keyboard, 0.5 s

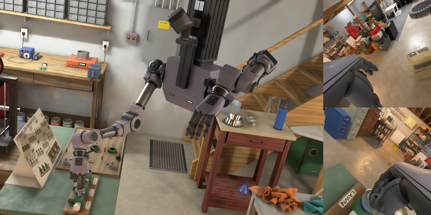R -230 1023 1475, 1 100 -5, 20 -5 -98, 10, tips 15 35 124, 22 59 125, 5 60 125, -12 42 56, -28 40 51. L 220 514 1174, 0 100 0, 63 0 78, 96, tips 15 12 123, 26 -105 124, 5 -106 125, -16 -106 122, -40 -102 103. Base. Camera 1148, 6 36 93, 99 -16 0

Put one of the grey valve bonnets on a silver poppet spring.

R> f11 x10
